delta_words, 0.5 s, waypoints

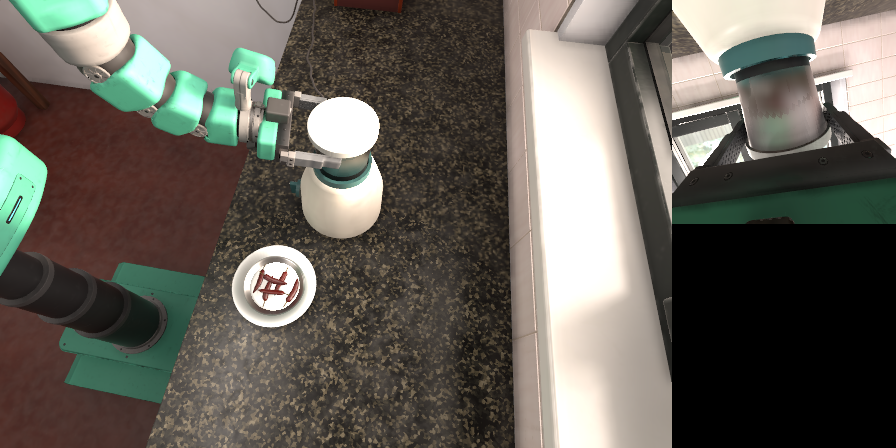R -6 486 402, 98 21 -3, 3 -1 100, 103. Camera 729, -1 90 44, 100 1 0

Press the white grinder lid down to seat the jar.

R down 2 tipleft 1 open 7
